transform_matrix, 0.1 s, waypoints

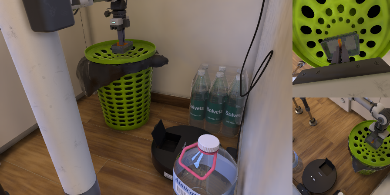R 893 221 465, 0 -1 -100, 100 0 0, 5. Camera -31 -347 745, 79 38 -49, 42 -91 -4
matrix: 0.000 1.000 -0.002 0.893 1.000 0.000 -0.009 0.221 -0.009 -0.002 -1.000 0.465; gripper: 0.005

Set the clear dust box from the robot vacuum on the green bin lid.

matrix: 0.004 1.000 0.001 0.898 1.000 -0.004 -0.002 0.228 -0.002 0.001 -1.000 0.420; gripper: 0.000
